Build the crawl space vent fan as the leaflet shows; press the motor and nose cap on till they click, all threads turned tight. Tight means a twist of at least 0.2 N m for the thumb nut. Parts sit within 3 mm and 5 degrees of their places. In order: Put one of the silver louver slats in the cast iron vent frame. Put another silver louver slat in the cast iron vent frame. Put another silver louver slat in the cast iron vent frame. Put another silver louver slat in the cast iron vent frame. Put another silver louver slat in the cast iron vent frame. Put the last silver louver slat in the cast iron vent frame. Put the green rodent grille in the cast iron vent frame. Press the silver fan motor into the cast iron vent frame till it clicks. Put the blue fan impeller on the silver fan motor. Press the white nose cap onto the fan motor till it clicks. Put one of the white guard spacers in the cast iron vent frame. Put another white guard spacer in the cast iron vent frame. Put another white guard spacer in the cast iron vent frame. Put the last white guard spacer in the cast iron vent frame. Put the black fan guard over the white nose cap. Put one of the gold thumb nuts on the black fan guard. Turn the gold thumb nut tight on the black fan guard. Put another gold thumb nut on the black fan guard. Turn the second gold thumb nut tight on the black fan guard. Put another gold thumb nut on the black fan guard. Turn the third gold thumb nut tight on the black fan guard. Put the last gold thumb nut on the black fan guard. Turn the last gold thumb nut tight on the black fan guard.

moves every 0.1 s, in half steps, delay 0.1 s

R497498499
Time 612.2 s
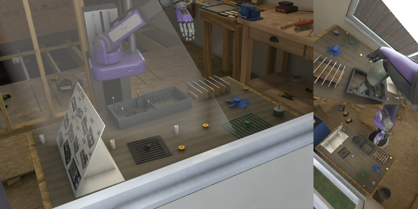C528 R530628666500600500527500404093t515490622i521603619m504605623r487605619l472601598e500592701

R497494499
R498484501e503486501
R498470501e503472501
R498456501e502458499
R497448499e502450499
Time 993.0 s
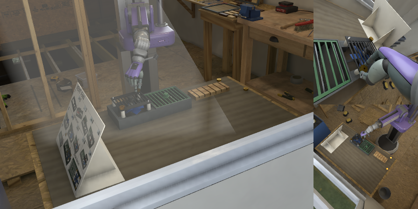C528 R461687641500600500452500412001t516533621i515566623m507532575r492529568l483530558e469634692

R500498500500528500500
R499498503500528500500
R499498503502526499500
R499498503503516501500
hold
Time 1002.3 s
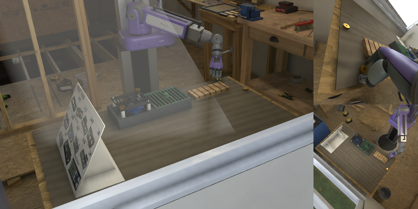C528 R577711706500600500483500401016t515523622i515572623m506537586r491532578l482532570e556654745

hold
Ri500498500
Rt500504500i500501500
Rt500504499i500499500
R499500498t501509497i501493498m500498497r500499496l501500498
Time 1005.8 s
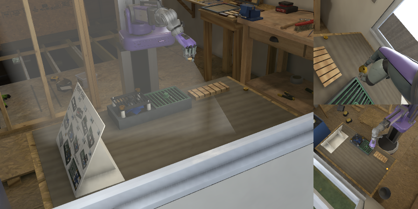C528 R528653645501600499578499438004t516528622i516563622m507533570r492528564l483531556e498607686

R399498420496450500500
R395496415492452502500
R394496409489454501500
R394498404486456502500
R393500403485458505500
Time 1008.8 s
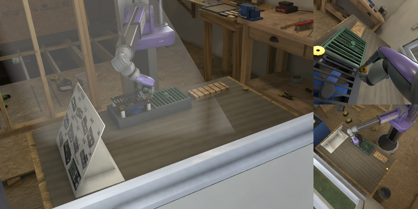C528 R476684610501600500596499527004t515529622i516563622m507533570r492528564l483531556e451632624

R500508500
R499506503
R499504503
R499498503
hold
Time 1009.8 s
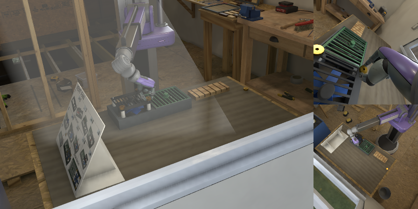C528 R476685610502600501596498527004t515529622i516563622m507533570r492528564l483531556e451634624

hold
hold
R501500502
R502500504
R500500504
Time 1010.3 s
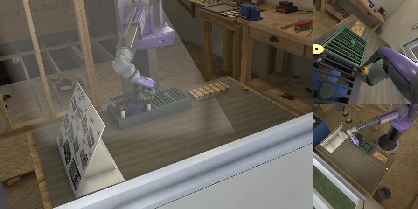C528 R477685610502600501596498527004t515529622i516563622m507533570r492528564l483531556e451634623

R498500505
R495500504
R496500502
R496500500t503515495
R497500499
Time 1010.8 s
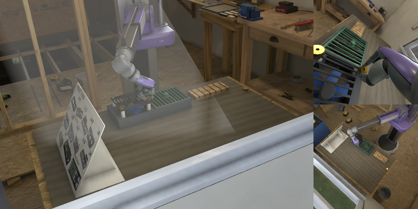C528 R476685610502600501596498527004t514529622i516563622m507533570r492528564l483531556e451634624

R499500498
hold
R503498501
hold
R500496504
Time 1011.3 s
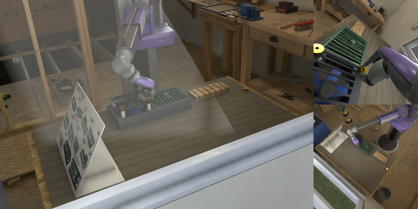C528 R476686610502600501596498527005t516528622i516563622m507533570r492528564l483531556e451634623

hold
hold
hold
R501498502
R501500502
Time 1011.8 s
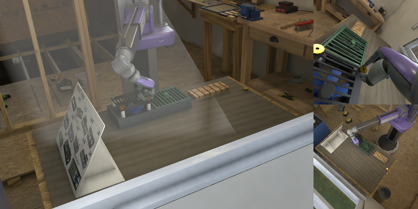C528 R476685610502600501596498527005t516528622i516563622m507533570r492528564l483531556e451634624

R502502504
hold
hold
R499498503
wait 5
R501498502500546500500t502519494i502488497
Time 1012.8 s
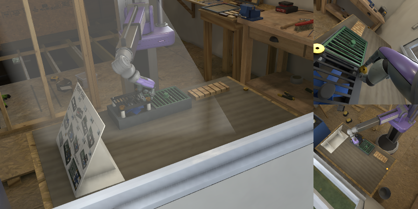C528 R476686610502600501596498527005t516528622i516562622m507533570r492528564l483531556e451634624

R500498500500594500500t502521493i502486496
R498498501497612499500
R497498499497612499500i502485496
R496498502497612499500t503520493
R496498502497604499500t502515495i502488497
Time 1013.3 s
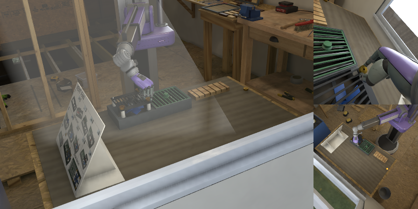C528 R476686610501600500583499445004t515529622i516563622m507533570r492528564l483531556e451634644

R498496501497566499500t501505499i501496499r500500499
R500496500498524501500t500499500i500499500r500500501l499500500
Ri499500500r499500500l499500500
R500498500498500501500t501499500i500501500r500500499l501500500
Ri500501500r500500499l501500500
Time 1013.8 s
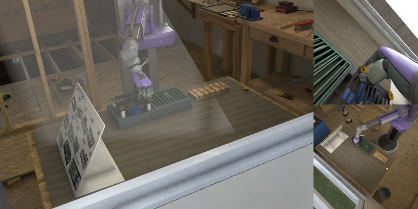C528 R475686609501600499555498417007t514526622i515565623m507533570r492528564l482531556e457634656

R498498501t500498500i500503500
Rt501494499i500507500m500500504r500500503l500500502
Rt501493499m500501506l500500509
Rt501496500i500506500m500502511r499501509l500500506
Ri499503500m500501506r499501507l500501509
Ri499502500m500500507l500501505
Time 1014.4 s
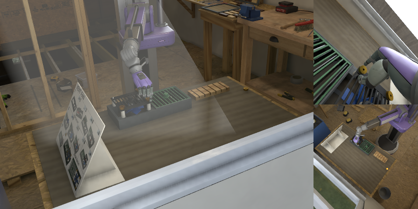C528 R475686609501600498555498417017t515520621i516571623m507534576r492529569l482531562e457634656

R497498504t500501500m499501506r500501503l500501505
R494496514501500502500i500501500r500501503
R489496523504500503500r500501503
R484496517503494501500m500501502r500501502l500501502
R478498504500486500500m500501502l500501502
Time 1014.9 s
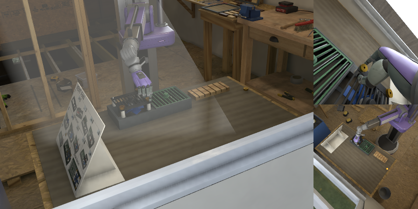C528 R474685612500600499555499417019t515521622i515574623m506535585r491530576l482532568e456634658

R472498498500482500500r500501501l500501502
R471498500500482500500i500495499
R476498509500482500500i500493499
R482498518500482500500l500500501
R488498521500482500500i501494499
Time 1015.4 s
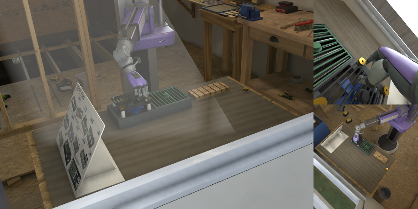C528 R468685612500600499567499426020t515521622i514576623m506536587r491532578l482533570e449633656

R497500521500482500500
R503500521502482499500i501496500
R509498518502482499500
R513498514500482500500i501501501
R515498508500482500500i500503501
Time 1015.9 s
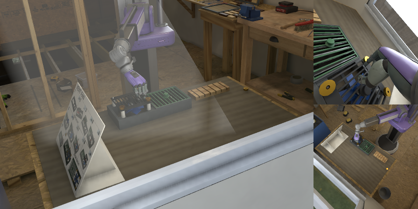C528 R467685617500600500578499438017t515521622i515570622m506536587r491532578l482532570e446634657

R517500503500482500500
R519500498500482500500i499505500
R516498488500482500500i499505500
R513498481500482500500i499506500
R505498478500484500500i498508500
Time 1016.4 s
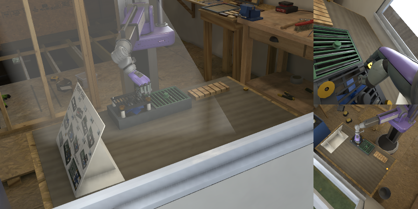C528 R472686617500600499588500452016t515521622i516569623m506536587r491532578l482532570e448634652

R499498474500484500500i498508500
R492498475500484500500i497506500
R489498477500484500500
R485498478500484500500i498498500
R484500481500484500500i500496500
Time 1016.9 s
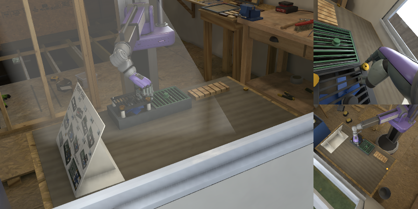C528 R472685611500600500595500467022t515521622i514580623m506536587r491532578l482532570e447634642

R480500485500484500500i500495500
R477498493500482500500i501494500
R477498502500482500500i501494500
R478498510500482500500i501494500
R485498519500482500500i502492500
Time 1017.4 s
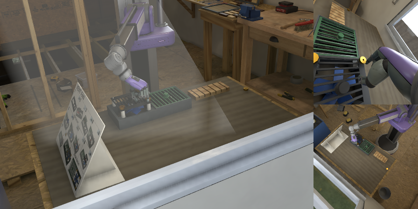C528 R467686607500600500599500483021t515521622i514579623m506536587r491532578l482532570e442634634

R491498522500482500500
R500498529502480499500i502494500
R505498524500482500500i501500500
R508500516501482502500i500502500
R512500512501482502500i499504500
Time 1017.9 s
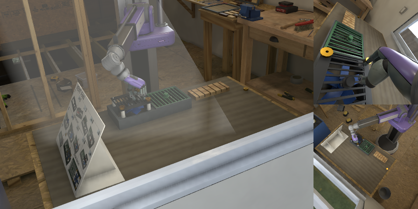C528 R465685612501600499600499499017t515521622i516570623m506536587r491532578l482532570e440634634

R519498507500482500500i499505500
R521498503500482500500i499505500
R522498494500482500500i499507500
R520498486500484500500i499508500
R515498480500484500500i498508500
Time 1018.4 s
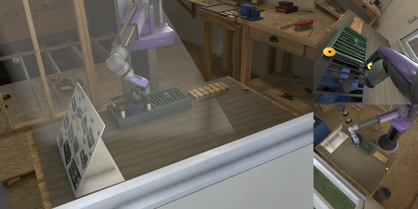C528 R470686613500600500599500516017t515521622i516570623m506536587r491532578l482532570e445634630

R509498478500484500500
R504498485
Ri498498500
Ri499496500
R498498501499500498500i500495500
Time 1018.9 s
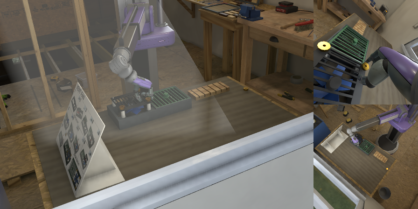C528 R472686610500600500596500527022t515521622i514580623m506536587r491532578l482532570e448634624

Ri500493500
R498498501500500500500i501493500
Ri501492500
Ri501491500
R499498494i501490500
R499498485i501490500
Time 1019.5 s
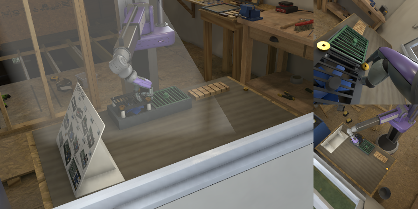C528 R473686609500600500596500527021t515521622i514578623m506536587r491532578l482532570e448634624

R495498480i501490500
R489498481i501490500
R480498485i501489499
R474498492
R472498502
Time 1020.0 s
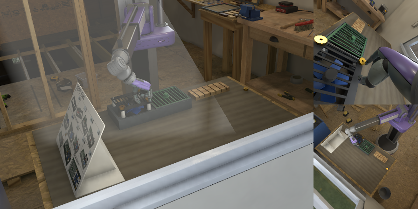C528 R471686604500600500596500527018t515521622i514573623m506536587r491532578l482532570e447634619

R475498512
R480498518i501500500
R488500521i500506501
R495500522i500507501
R498498523i499506500
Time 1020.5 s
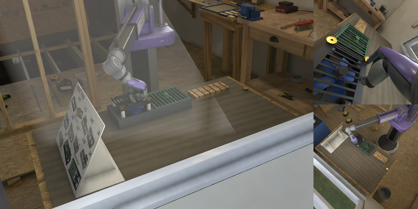C528 R466686608500600500596500527016t515521622i516569623m506536587r491532578l482532570e442634621

R504498522i499505500
R512498521i499506500
R519498515i499508500
R524498508i499509500
R524498499i499510500
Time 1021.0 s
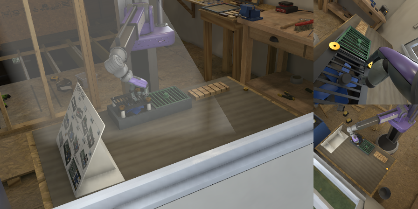C528 R468686613500600500596500527017t515521622i516570622m506536587r491532578l482532570e444634626

R522498490i499510500
R516498483i498508500
R511498481i498504500
R505498482i499500500
R502498481i500496500
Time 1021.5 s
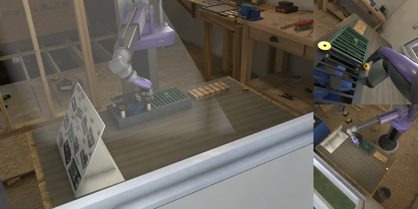C528 R472686609500600500596500527022t515521622i514581623m506536587r491532578l482532570e448634624

R498498481i501494500
R491498482i501493500
R482498486i501493500
R477498493i500493500
R475498503i501492500
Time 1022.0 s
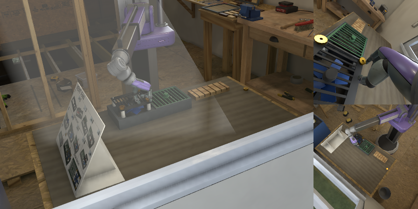C528 R471686604500600500596500527021t515521622i515577623m506536587r491532578l482532570e447634619

R475498512i501493500
R478498519i502493500
R484498527i502494500
R492498530
R498500528i500502500
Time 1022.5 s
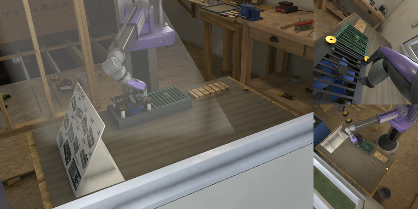C528 R466686607500600500597500526016t515521622i516569623m506536587r491532578l482532570e442634621

R505500524i499504500
R511498519i499505500
R518498514i499506500
R521498507
R524498499i499508501
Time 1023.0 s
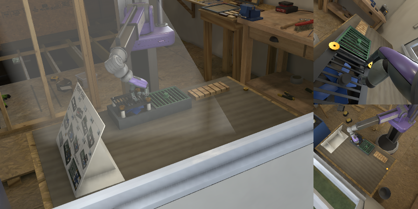C528 R468686612500600500596500527016t515521622i516569622m506536587r491532578l482532570e444634626

R522498491i498509501
R516498483i498509500
R508500480
R503500488
Ri499498500
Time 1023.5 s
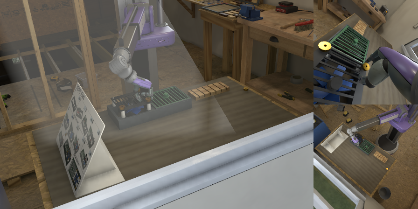C528 R472686610500600500596500527022t515521622i515580623m506536587r491532578l482532570e448634624

Ri499496500
Ri499495500
Ri500494500
R499496494i500494500
R499496485i501493500
R497498479i501492500
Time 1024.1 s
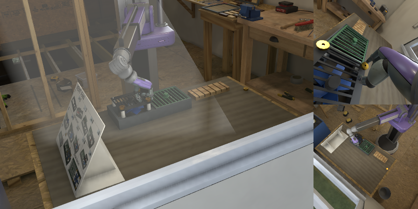C528 R473686608500600500596500527021t515521622i514579623m506536587r491532578l482532570e448634623

R490498480i501491500
R481498485i501491500
R474498492i501491500
R472498502
R475498512
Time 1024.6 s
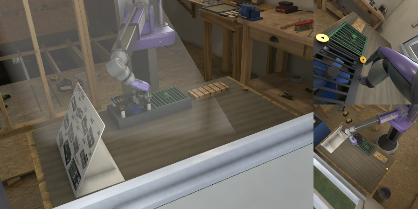C528 R469686604500600500596500527019t515521622i514573623m506536587r491532578l482532570e446634618

R480498518
R486498522
R492498526i501503500
R499498525i500505500
R504498522
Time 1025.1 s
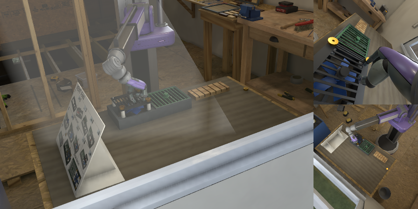C528 R465686609500600500596500527016t515521622i516569623m506536587r491532578l482532570e442634623

R511498519i499506500
R519498515i499506500
R521498507i499507500
R523498498i499509500
R520498490i498509500
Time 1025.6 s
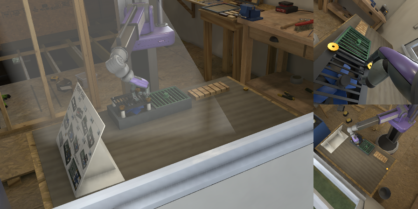C528 R469686613500600500596500527017t515521622i516570622m506536587r491532578l482532570e445634627

R516498483i497509500
R510500480i497505500
R506500480
R504498480i499497500
R498496481i500496500
